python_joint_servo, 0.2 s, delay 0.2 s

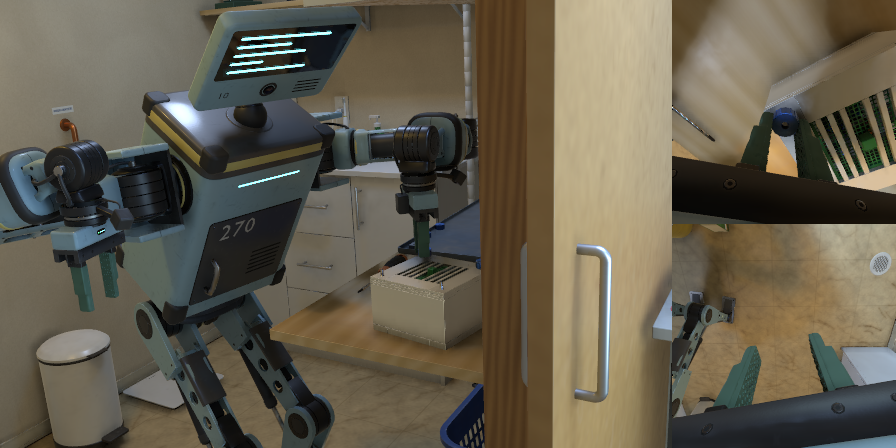R joints 127 104 -73 129 104 -109 5, 290 -473 172, 0 0 -100, 39 -92 0, 50. L joints 123 30 -83 105 -86 98 -56, 481 109 122, 0 1 -100, 76 -65 0, 23. Torso joints 358. Base. Camera 1301 -970 542, -67 69 -26, 73 68 -7
right.servo_j([2.218, 1.807, -1.269, 2.257, 1.821, -1.903, 0.087])
right.gripper.move(0.050)
left.servo_j([2.153, 0.529, -1.449, 1.836, -1.494, 1.707, -0.970])
left.gripper.move(0.023)
torso.move(0.358)
base.move(0.000, 0.000, 0.000)

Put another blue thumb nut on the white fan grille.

right.servo_j([2.218, 1.807, -1.268, 2.256, 1.822, -1.904, 0.086])
left.servo_j([2.136, 0.541, -1.427, 1.845, -1.494, 1.719, -1.937])
left.gripper.move(0.000)
